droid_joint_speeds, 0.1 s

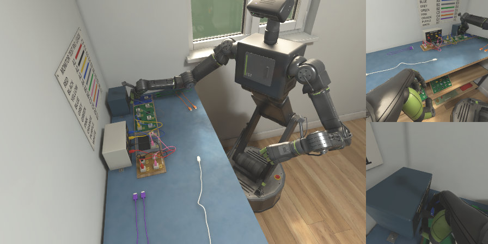R joints 37 36 3 58 -16 -82 109, 517 -666 65, 41 -26 -87, -52 -85 0, 8, tips 19 30 108, 18 61 109, 7 45 62, -10 43 56, -22 42 51. L joints 6 40 14 115 85 -95 -3, 362 258 137, -29 -41 -86, -82 57 0, 15, tips 17 -26 107, 17 -68 108, 7 -44 74, -10 -40 66, -21 -39 60. Torso joints 426. Base. Camera 1031 528 898, -47 -60 -65, -74 67 -9

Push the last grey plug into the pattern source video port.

[0.01, 0.00, 0.00, -0.02, 0.00, 0.01, 0.00, 0.85, -0.002, -0.016, 0.003, -0.005, 0.033, 0.002, 0.000, 0.000, 0.000, 0.000, 0.000, 0.000, 0.000, 0.000, 0.000, 0.01, 0.00, -0.01, 0.00, 0.00, 0.00, 0.00, 0.84, 0.000, 0.000, 0.000, 0.000, 0.000, 0.000, 0.000, 0.000, 0.000, 0.000, 0.000, 0.000, 0.000, 0.000, 0.000, 0.000, 0.000, 0.000, 0.00]
